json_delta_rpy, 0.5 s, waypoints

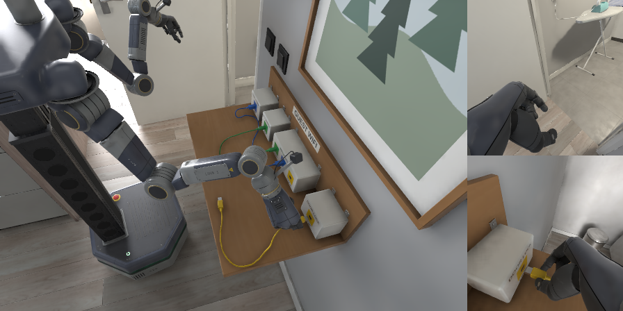R 525 -608 47, 46 -6 -88, -16 -99 -2, 4, tips 16 33 125, 16 60 125, 7 45 63, -10 43 56, -22 42 51. L 497 378 152, 40 -23 -88, -50 -87 0, 20, tips 14 -22 124, 15 -71 125, 7 -43 74, -10 -40 66, -22 -39 59. Base. Camera 208 -852 766, 27 58 -77, 91 -42 0

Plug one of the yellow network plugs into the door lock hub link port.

{"right": {"position": {"x": 9.8, "y": -1.8, "z": 0.8}, "rotation": {"roll": 0.1, "pitch": 0.1, "yaw": -0.9}, "grip": 0.00, "thumb": {"thumb_x": 1.2, "thumb_y": 9.0, "thumb_z": -2.3}, "index": {"index_x": 1.2, "index_y": -8.4, "index_z": -2.7}, "middle": {"middle_x": 0.0, "middle_y": 0.1, "middle_z": 0.0}, "ring": {"ring_x": -0.2, "ring_y": 0.3, "ring_z": -0.2}, "little": {"little_x": 0.4, "little_y": -0.1, "little_z": 0.0}}, "left": {"position": {"x": 0.0, "y": -0.2, "z": 0.1}, "thumb": {"thumb_x": -0.4, "thumb_y": -0.3, "thumb_z": 0.0}, "index": {"index_x": 0.0, "index_y": -0.2, "index_z": 0.0}, "middle": {"middle_x": 0.0, "middle_y": -0.1, "middle_z": 0.2}, "ring": {"ring_x": 0.0, "ring_y": 0.1, "ring_z": 0.0}, "little": {"little_x": 0.0, "little_y": 0.0, "little_z": -0.2}}}
